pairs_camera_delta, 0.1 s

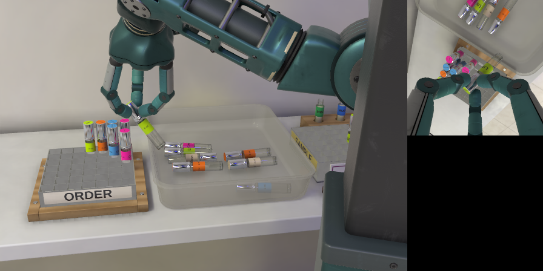R -103 -46 751, -15 75 64, 12 66 -74, 14, tips 0 -16 152, 10 6 151, -15 9 152. Base. Camera 427, 1 -90 -43

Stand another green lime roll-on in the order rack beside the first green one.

position x=-15 y=+1 z=-3 rotation rx=+2.8 ry=+0.2 rz=+8.9 grip=-14 thumb thumb_x=+0 thumb_y=+5 thumb_z=-2 index index_x=-1 index_y=-1 index_z=+0 middle middle_x=+5 middle_y=-3 middle_z=-2
